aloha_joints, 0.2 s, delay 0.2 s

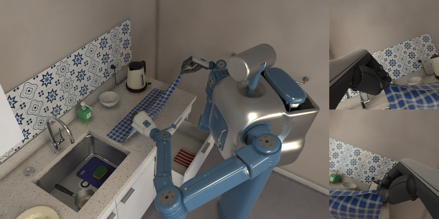R joints -1 9 120 123 84 -98 -34, 114 -748 1227, 72 -19 -67, 51 -50 69, 0, tips 22 60 176, 34 70 177, 8 69 177, -15 61 80, -31 59 72. L joints 75 15 -105 116 -27 -44 115, 539 -323 1222, 24 -73 -64, -48 48 -73, 0, tips 21 -59 176, 34 -68 177, 9 -69 178, -14 -61 79, -31 -59 72. Torso joints 606. Camera 726 867 2432, -21 -70 -68, -97 25 5
[1.305, 0.269, -1.840, 2.030, -0.476, -0.766, 2.002, 0.00, 0.021, -0.059, 0.176, 0.034, -0.068, 0.177, 0.009, -0.069, 0.178, -0.014, -0.061, 0.079, -0.031, -0.059, 0.072, -0.013, 0.154, 2.089, 2.139, 1.459, -1.713, -0.602, 0.00, 0.022, 0.060, 0.176, 0.034, 0.070, 0.177, 0.008, 0.069, 0.177, -0.015, 0.061, 0.080, -0.031, 0.059, 0.072, 0.606]

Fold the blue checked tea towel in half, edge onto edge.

[1.471, 0.247, -1.793, 2.073, -0.226, -0.790, 1.951, 0.00, 0.029, -0.110, 0.148, 0.025, -0.043, 0.166, 0.005, -0.044, 0.162, -0.014, -0.062, 0.079, -0.030, -0.059, 0.072, -0.131, 0.255, 2.041, 2.193, 1.472, -1.663, -0.384, 0.00, 0.029, 0.111, 0.147, 0.026, 0.047, 0.165, 0.005, 0.044, 0.161, -0.015, 0.061, 0.079, -0.031, 0.059, 0.072, 0.606]
